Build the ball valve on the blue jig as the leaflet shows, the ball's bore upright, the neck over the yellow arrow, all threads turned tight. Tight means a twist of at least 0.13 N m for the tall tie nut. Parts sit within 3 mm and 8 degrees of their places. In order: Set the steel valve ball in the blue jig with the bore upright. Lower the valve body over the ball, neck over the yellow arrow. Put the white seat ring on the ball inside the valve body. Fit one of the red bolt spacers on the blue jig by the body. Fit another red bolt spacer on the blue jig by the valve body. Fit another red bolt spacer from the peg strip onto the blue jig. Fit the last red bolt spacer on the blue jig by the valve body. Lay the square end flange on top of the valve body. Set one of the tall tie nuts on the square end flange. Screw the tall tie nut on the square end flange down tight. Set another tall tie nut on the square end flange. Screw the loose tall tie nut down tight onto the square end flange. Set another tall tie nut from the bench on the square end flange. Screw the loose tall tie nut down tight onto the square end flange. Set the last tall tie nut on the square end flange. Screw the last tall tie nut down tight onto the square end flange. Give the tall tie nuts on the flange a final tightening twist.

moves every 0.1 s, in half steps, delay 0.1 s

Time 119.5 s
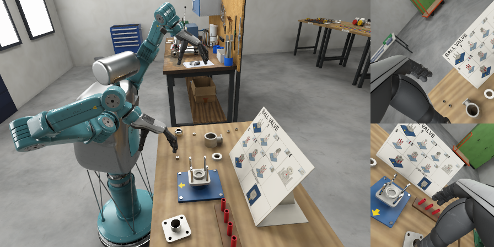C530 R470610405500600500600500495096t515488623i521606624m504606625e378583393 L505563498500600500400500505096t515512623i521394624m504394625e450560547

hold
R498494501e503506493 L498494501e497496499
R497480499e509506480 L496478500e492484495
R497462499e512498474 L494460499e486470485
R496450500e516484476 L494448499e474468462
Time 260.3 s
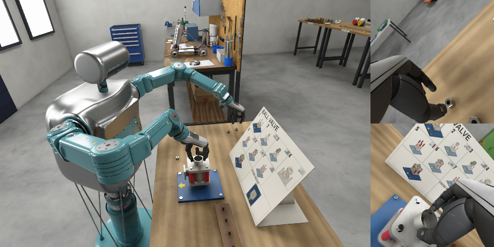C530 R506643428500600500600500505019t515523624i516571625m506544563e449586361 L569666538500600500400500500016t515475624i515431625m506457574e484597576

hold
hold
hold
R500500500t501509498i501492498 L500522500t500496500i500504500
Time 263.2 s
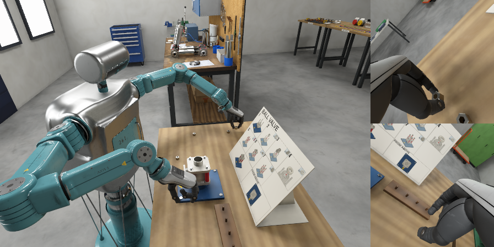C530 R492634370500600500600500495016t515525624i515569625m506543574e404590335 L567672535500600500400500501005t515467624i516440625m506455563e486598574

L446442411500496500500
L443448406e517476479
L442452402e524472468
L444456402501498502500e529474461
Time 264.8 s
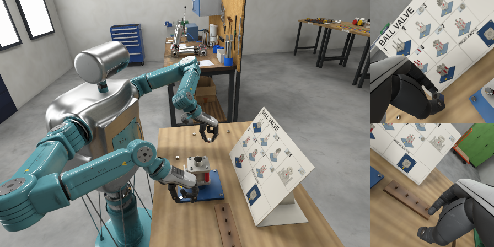C530 R492634370500600500600500495016t515525624i515569625m506543574e404590335 L518638453500600501400500494005t515467624i516440625m506455563e502577523

L438488397
L441498400500498500500
Re501500502 L445510407e472524400
L457524429500498500500e478540419
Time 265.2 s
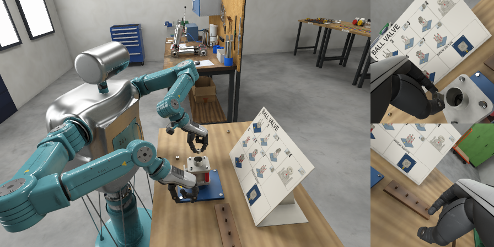C530 R492634370500600500600500495016t515525624i515569625m506543574e405591335 L507635434500600500400500493005t515467624i516440625m506455563e497576499

L473532456e486536450
L488530478
R500500500 L498516492498500499500
L500504500
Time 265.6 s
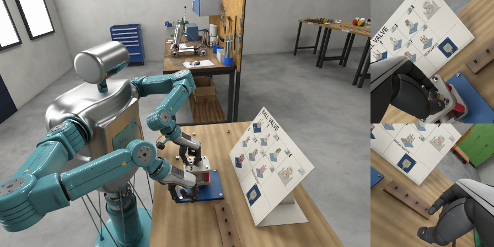C530 R492634370500600500600500495016t515525624i515569625m506543574e404590335 L498641420500600501400500491005t515467624i516440625m506455563e494583487

hold
hold
L500504500
L500510500501500502500e504518501
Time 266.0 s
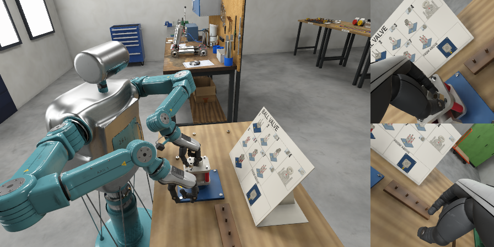C530 R492634370500600500600500495016t515525624i515569625m506543574e404590335 L498641420501600500400501491005t515467624i516440625m506455563e494583487

L500512500e506528500
L501510502e504522499
L500506500e502512499
L500502500500508500500
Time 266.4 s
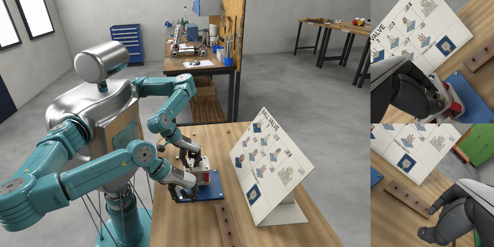C530 R492634370500600500600500495016t515525624i515569625m506543574e404590335 L498643420500600500400500491005t515467624i516440625m506455563e495587487

L500500500500544500500
L500498500500586500500
L500500500498608501500e536498592
L498500501498604501500t501493498i501507498
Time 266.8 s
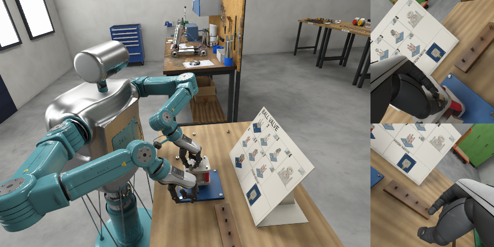C530 R492634370500600500600500495016t515525624i515569625m506543574e404590335 L499644420500600501403500522005t515467624i516440625m506455563e499587495

L498498501500566500500t500498499i500502499
L500498500500526500500t499501500i500499500
Lt499502500i500499500
Lt499502500i500499500
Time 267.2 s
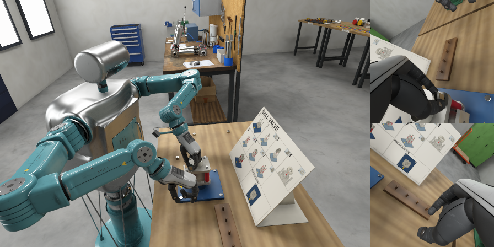C530 R493634370500600500600500495016t515525624i515569625m506543574e404590335 L498644420500600500425500566006t516468624i515439625m506455563e503588507

Lt500502500i500498500
Lt500505500i500494500m500500502
Lt500505500
Lt500504500m500501507
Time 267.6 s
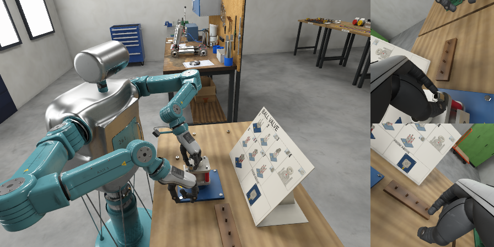C530 R492634370500600500600500495016t515525624i515569625m506543574e404590335 L499644420500600500426500567013t515472624i515434625m506455564e503588507

Li500498500m500500506
Lt500501500m500500504
Lm500500502
Lm500500502
Lm500500502
Lm500500502
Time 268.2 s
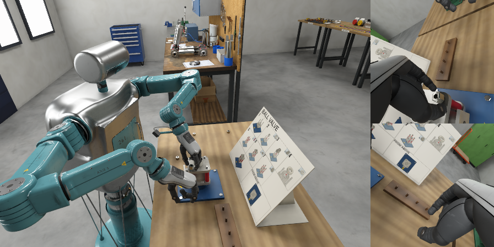C530 R492634370500600500600500495016t515525624i515569625m506543574e404590335 L498644420500600500425500567017t515475624i516431625m506456571e503588507

Lm500500502
L495500504m500500502
L487500512m500500502
L480500512
L474500503
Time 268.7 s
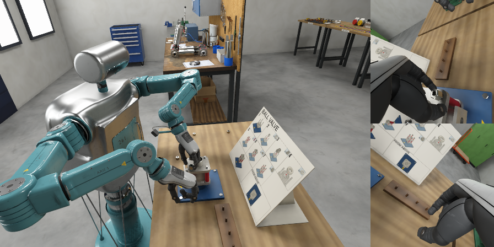C530 R492634370500600500600500495016t515525624i515569625m506543574e404590335 L497644422500600500425500567017t515475624i515430625m506456573e503588507

L465500508i500503500
L455498525e500488506
L472498543i500510499
L514498552i499511498
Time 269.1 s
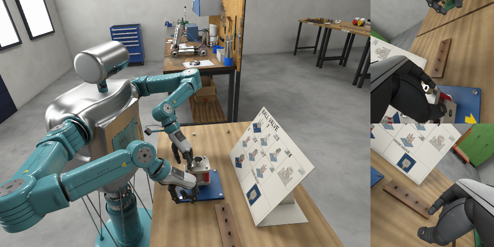C530 R492634370500600500600500495016t515525624i515569625m506543574e404590335 L489643424500600500426500567019t515475624i516427626m506456574e503587507

L545500529i500504499
L553506487i500499500
L533506462
L503502458
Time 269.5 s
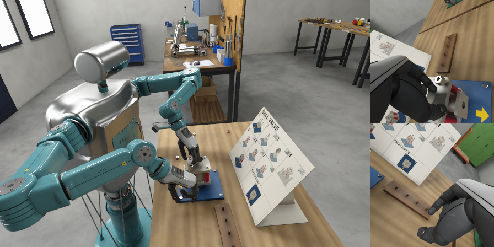C530 R492634370500600500600500495016t515525624i515569625m506543574e404590335 L498644427500600500425500567016t515475624i515433625m506456574e504588514

L481500470
L470500481e493490473
L461500501e497492490
L453498524e499490504
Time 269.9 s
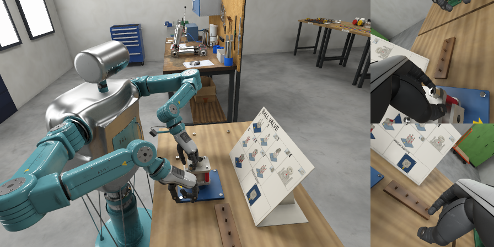C530 R493634370500600500600500495016t515525624i515569625m506543574e404590335 L495644422500600500425500566020t515475624i514425626m506456574e503588507

L471498543i501510499
L513496554i500512498
L544500531i500505499
L551504488i500499500
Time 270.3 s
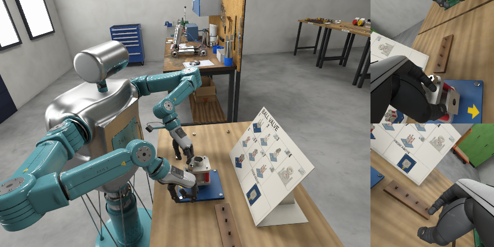C530 R492634370500600500600500495016t515525624i515569625m506543574e404590335 L492643430500600500425500567016t515475624i515433625m506456574e503586512

L533506462
L503502458
L481500470
L470500483
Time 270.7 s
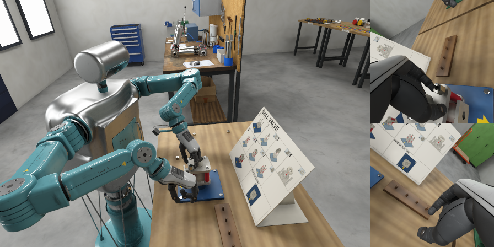C530 R492634370500600500600500495016t515525624i515569625m506543574e404590335 L497644423500600501425499566017t515475624i515430625m506456574e503588510

L461500501
L451498524e499488504
L471496543i500510499
L515498554i500511499
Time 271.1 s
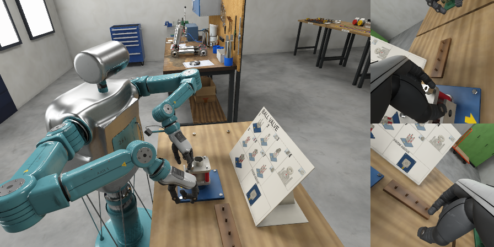C530 R492634370500600500600500495016t515525624i515569625m506543574e404590335 L489644424500600500426500567019t515475624i516427626m506456574e503587507

L543500529i500503500
L549506489i500499500
L531504462
L503502458
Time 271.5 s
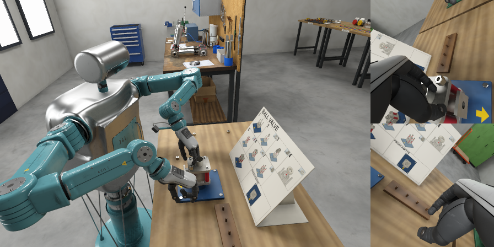C530 R492634370500600500600500495016t515525624i515569625m506543574e404590335 L498644427500600500425500567016t515475624i515432625m506456574e504588514

L481500470
L470500483
L461500501e497492490
L453498524e499488504
